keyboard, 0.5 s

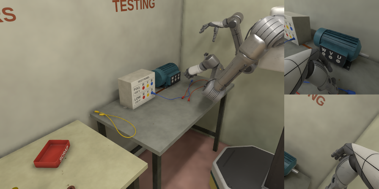R 494 293 1570, -35 88 32, -65 -47 60, 104, tips 9 -10 133, 25 112 135, 7 113 135, -11 113 131. L 353 567 1437, 2 77 64, 99 -10 8, 8, tips 17 -33 122, 18 -68 123, 7 -47 79, -11 -43 71. Base. Camera 649, -2 45 90, 100 4 0

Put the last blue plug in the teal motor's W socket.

L> d4 f3 w10 k1 e18 j4 z2 middle 0 0 1
